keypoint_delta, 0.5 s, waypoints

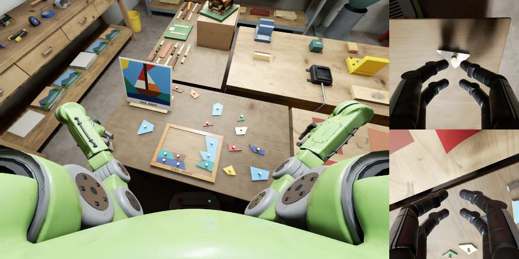R 539 670 282, 0 100 0, -58 0 -81, 17, tips 18 -17 146, 18 17 147, -18 17 146, -18 -17 146. L -479 724 320, 0 100 0, -96 0 29, 18, tips 18 17 147, 18 -17 147, -18 -17 146, -18 17 147. Base. Head 0 62. Camera 781, 0 88 47, 100 0 0

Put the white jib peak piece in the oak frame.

R500500500t500500500i500500500m500500500r500501500 L500531501506500498494500502t500497500i500503500m500502500r500498500 B500500500 E501499
